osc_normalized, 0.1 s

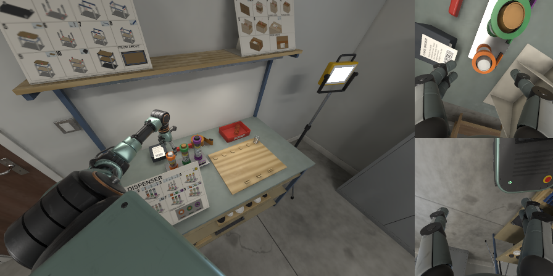R 74 -277 641, 14 -4 -99, 5 100 -4, 126, tips 0 -75 146, 12 74 147, -12 74 147. L 455 573 1065, 0 0 -100, -9 -100 0, 98, tips 0 58 145, 12 -56 147, -12 -57 147. Base. Head 35 43. Camera 119 49 1699, 60 42 -69, 57 -82 0

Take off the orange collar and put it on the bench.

[0.000, 0.000, 0.000, 0.000, 0.000, 0.000, -1.00, 0.000, 0.000, 0.000, 0.000, 0.000, 0.000, 0.000, 0.000, 0.000, -0.003, 0.000, 0.002, 0.000, 0.000, 0.000, -0.55, 0.000, 0.000, 0.000, 0.000, 0.000, 0.000, 0.000, 0.000, 0.000, 0.000, 0.000, 0.000, 0.000, 0.000]
